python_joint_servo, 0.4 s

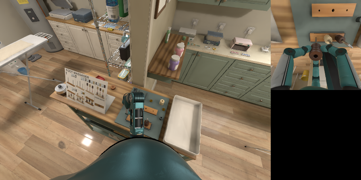R joints -6 10 112 23 -89 149, 464 86 183, 0 0 -100, -72 -69 0, 31, tips 0 -24 152, 20 12 151, -21 12 152. Torso joints 839. Base. Camera 104 9 886, 60 7 -79, 12 -99 0
arm.servo_j([-0.111, 0.178, 1.958, 0.402, -1.551, 2.601])
arm.gripper.move(0.031)
arm.move_thumb(0.000, -0.024, 0.152)
arm.move_index(0.020, 0.012, 0.151)
arm.move_middle(-0.021, 0.012, 0.152)
torso.move(0.839)
base.move(0.000, 0.000, 0.000)

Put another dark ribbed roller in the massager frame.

arm.servo_j([-0.111, 0.154, 1.907, 0.403, -1.481, 2.572])
arm.gripper.move(0.016)
arm.move_thumb(0.000, -0.008, 0.145)
arm.move_index(0.002, 0.002, 0.142)
arm.move_middle(0.000, 0.001, 0.141)
